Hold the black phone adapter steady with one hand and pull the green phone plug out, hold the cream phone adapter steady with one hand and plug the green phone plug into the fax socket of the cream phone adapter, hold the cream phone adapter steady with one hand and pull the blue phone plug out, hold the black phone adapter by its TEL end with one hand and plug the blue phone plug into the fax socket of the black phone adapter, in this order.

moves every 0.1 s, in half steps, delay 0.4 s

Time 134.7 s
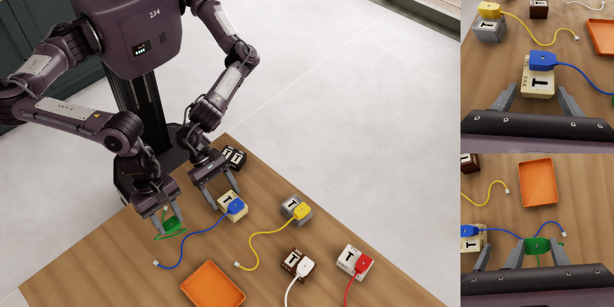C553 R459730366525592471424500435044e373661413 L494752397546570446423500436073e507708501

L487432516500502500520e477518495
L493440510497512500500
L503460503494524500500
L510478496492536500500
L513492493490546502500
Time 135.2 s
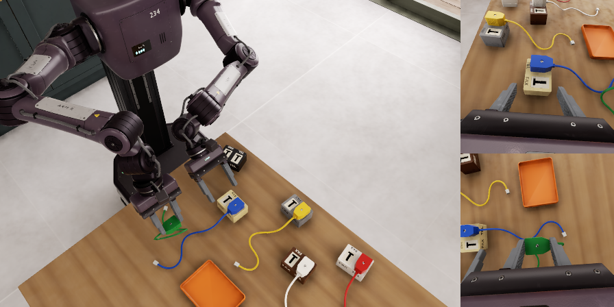C553 R459730366525592471424500435044e373661413 L492743399545570445423500436073e506709501

L513496493487550502500
L511498491487550502500
L510498493487550502500
L510496493486550503500
L511496494486550503500
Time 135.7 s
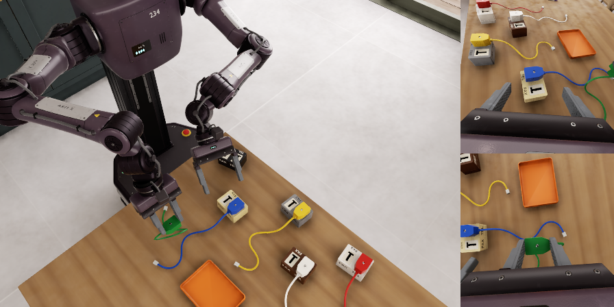C553 R459730366525592471424500435044e373661413 L493737398526566430407496462093e518706508

L513498496487550502500
L511498497487550502500
L511498497486550503500
L511498500486550503500
L510498501487550502500
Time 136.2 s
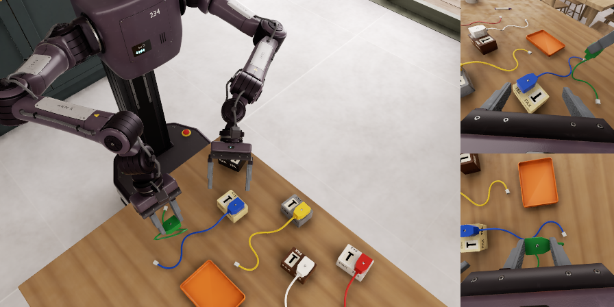C553 R459730366525592471424500435044e373661413 L496736396488558419401493509093e530702523

L510498501487550502500
L510500501487548502500
L506510503490540502500
L503522503493532501500
L499540501494518500500
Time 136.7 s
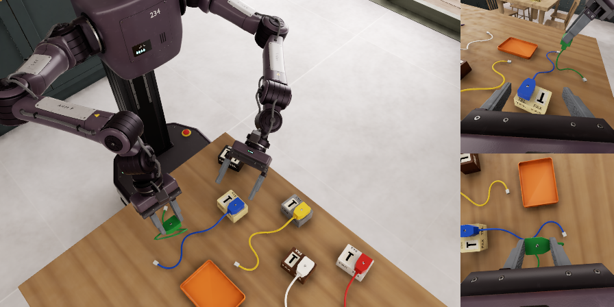C553 R459730366525592471424500435044e373661413 L499737395450548428417496555093e531699523

R501498504 L494554497
R511498511 L487554496
R523498520 L486538494
R537498534 L487524496
R546498539 L490512496500500500460
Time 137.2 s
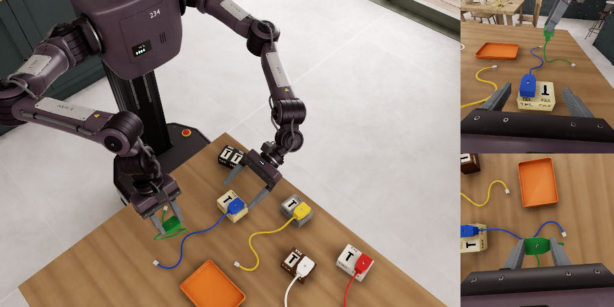C553 R459730366525592471424500435044e373661413 L500744394431542442436501577093e523693509

R531498528 L496502499500500500460
R510498513 L497498503500500500460
hold
R499498501
L497498506500500500460
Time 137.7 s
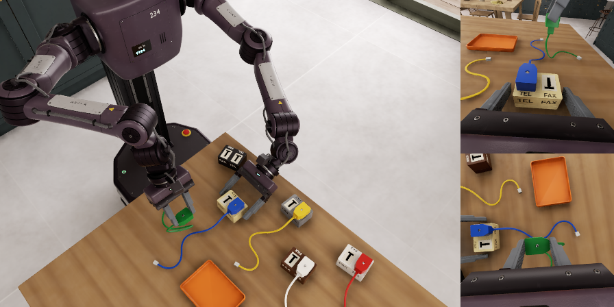C553 R468731373525592471424500435044e379661413 L498752391430542442436500577093e518697504

L500498506500500500460
L500498506500500500490
L499498504500500500490
L499498504500500500490
hold
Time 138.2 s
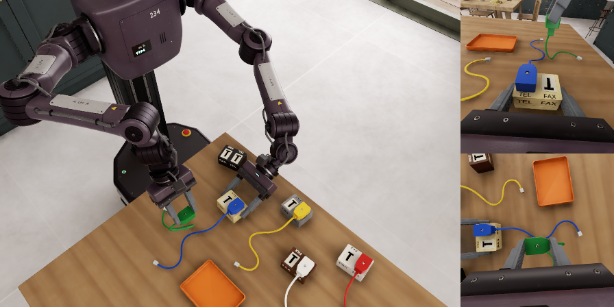C553 R468731373525592471424500435044e379661413 L497752391430542442436500577074e517697504

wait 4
L497498506
hold
hold
L499498507
hold
hold
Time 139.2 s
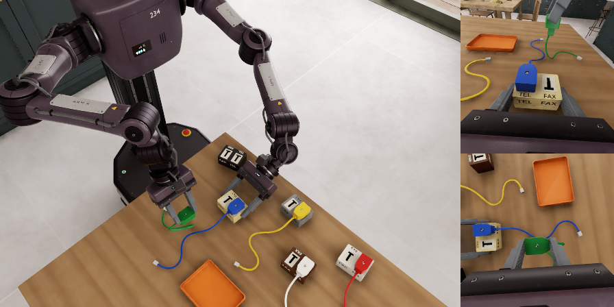C553 R468731373525592471424500435044e380661413 L498752391430542442436500577074e517697504

R524498524e530492501
R550500543
R561500552499500501500
R560500550
R558500549
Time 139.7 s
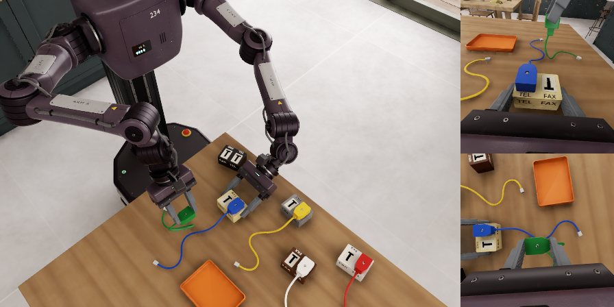C553 R468731373525592471424500435044e380661413 L497752392430542442436500577074e517697504

R556500549
R553504546e557498514
R547506541e552498515
R531508528
R516510515
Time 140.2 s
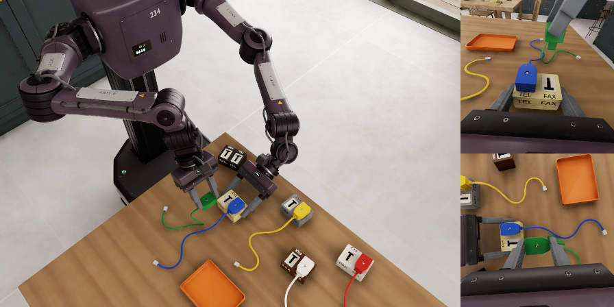C553 R484731385525592470424500435044e394659414 L498752392430542442436500577074e517697504

R506508508
hold
hold
hold
hold
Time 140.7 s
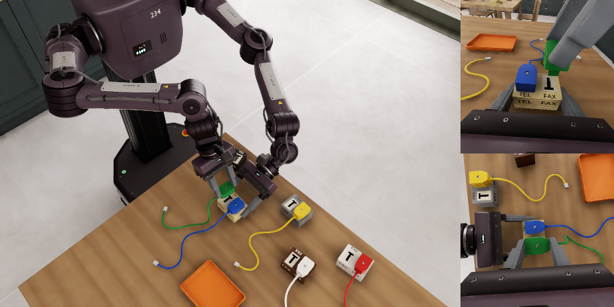C553 R494733394525592470424500435044e404659417 L498752392430542442436500577074e518697504

hold
R497498500
hold
R497498500
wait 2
R501512504
